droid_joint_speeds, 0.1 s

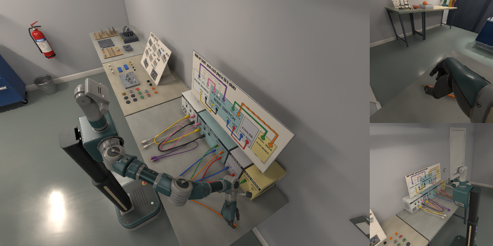R joints 82 56 -114 52 -119 89 -10, 502 -645 918, 20 -50 -84, -90 -44 4, 18, tips 15 24 124, 15 70 125, 6 43 74, -10 40 66, -22 40 59. Torso joints 750. Base. Camera 157 -684 1979, 32 57 -76, 88 -48 1

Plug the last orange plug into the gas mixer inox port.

[-0.14, -0.10, 0.01, -0.18, 0.04, -0.11, 0.00, 0.82, 0.000, 0.000, 0.000, 0.000, 0.000, 0.000, 0.000, 0.000, 0.000, 0.000, 0.000, 0.000, 0.000, 0.000, 0.000, 0.000, 0.000, 0.000, 0.00]
